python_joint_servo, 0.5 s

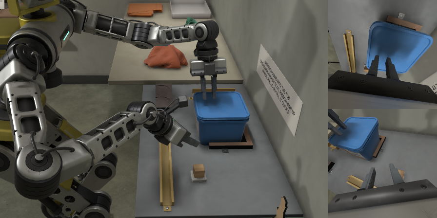R joints 40 65 -54 123 47 -46 -152, 476 -191 112, 64 39 -67, 52 -85 0, 40. L joints 71 4 -54 63 63 -96 -41, 553 -12 152, 8 -25 -97, 100 3 7, 20. Torso joints 268. Base. Camera 382 -999 716, 2 85 -53, 100 -2 0
right.servo_j([0.696, 1.132, -0.948, 2.142, 0.827, -0.810, -2.653])
right.gripper.move(0.040)
left.servo_j([1.242, 0.077, -0.949, 1.102, 1.092, -1.669, -0.710])
left.gripper.move(0.020)
torso.move(0.268)
base.move(0.000, 0.000, 0.000)

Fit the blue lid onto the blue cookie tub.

right.servo_j([0.694, 1.131, -0.949, 2.141, 0.825, -0.809, -2.653])
left.servo_j([1.210, 0.102, -0.920, 1.181, 1.151, -1.734, -0.687])
